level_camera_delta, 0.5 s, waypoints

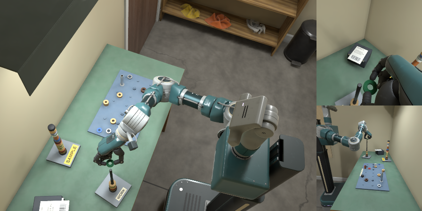R -78 1060 375, 8 92 -39, -99 3 -12, 14, tips 17 27 106, 17 67 108, 7 44 66, -10 42 58, -21 40 53. Camera 1332, 8 85 52, 100 -10 0

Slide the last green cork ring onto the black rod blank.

R503509478501500489486t500503499i500497499m500500500r500500500l500500500
